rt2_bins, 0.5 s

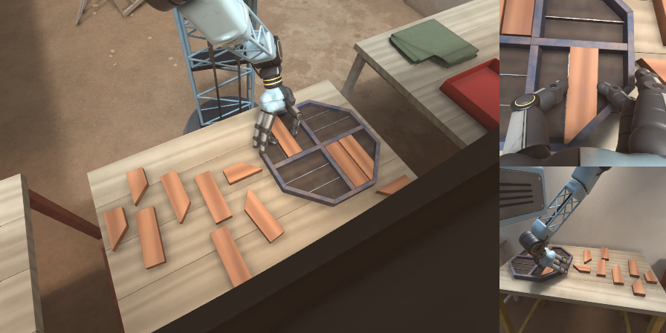R 488 138 841, 56 14 -82, 25 -97 1, 49, tips 0 -37 176, 30 99 175, 0 35 178, -30 99 175. Base. Camera 983 -105 1586, -47 12 -88, 22 97 1

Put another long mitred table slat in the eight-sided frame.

0 128 128 128 128 128 128 165 128 104 135 128 128 128 128 162 140 128 128 128 128 128 128
